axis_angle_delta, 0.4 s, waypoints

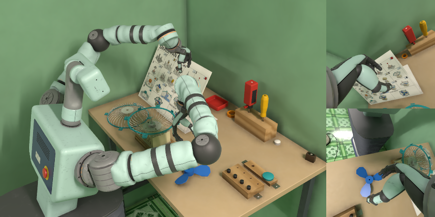R 467 -166 171, 20 -49 -85, -42 74 -53, 62, tips 13 2 104, 20 77 105, 6 77 105. L 627 75 315, 0 0 -100, -94 -34 -1, 28, tips 13 -11 104, 12 -68 105, 5 -37 62. Base. Camera -168 -1070 1006, 43 73 -54, 84 -54 -5

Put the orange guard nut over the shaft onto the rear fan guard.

right position: 0.3 0.4 -0.1; rotation: -0.78 0.62 0.02 0.3; thumb: 0.0 0.1 0.0; index: 0.0 -0.1 0.0; middle: 0.0 0.0 0.0
left position: 0.4 0.5 -0.3; rotation: -0.79 0.61 -0.01 0.3; gripper: 2.9; thumb: -0.1 0.0 0.0; index: 0.0 0.0 0.0; middle: 0.0 0.0 0.0
base: 4.8 6.0 -0.1
